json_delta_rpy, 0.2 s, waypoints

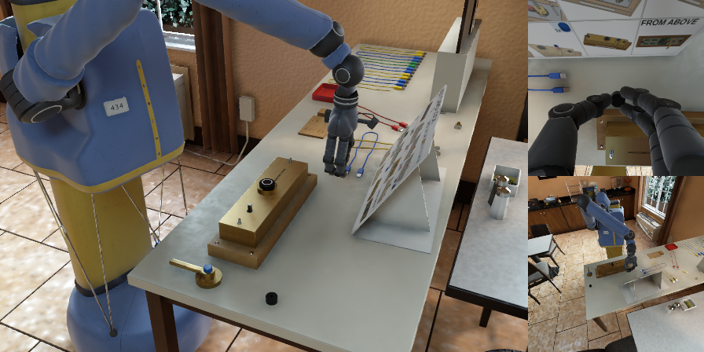R 723 237 106, -1 -1 -100, 27 -96 0, 12, tips 0 -18 176, 15 16 178, -15 17 178. Base. Camera 1390 -781 816, -58 63 -52, 74 67 -1

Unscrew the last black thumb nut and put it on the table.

{"arm": {"position": {"x": 5.1, "y": 0.9, "z": -48.0}, "rotation": {"roll": 0.2, "pitch": -1.0, "yaw": -21.4}, "grip": 0.00, "thumb": {"thumb_x": 0.0, "thumb_y": 13.3, "thumb_z": -5.0}, "index": {"index_x": 0.0, "index_y": -10.6, "index_z": -4.1}, "middle": {"middle_x": 0.0, "middle_y": -9.6, "middle_z": -3.4}}, "base": {"forward": 0.3, "left": 0.5, "turn_left": 0.0}}
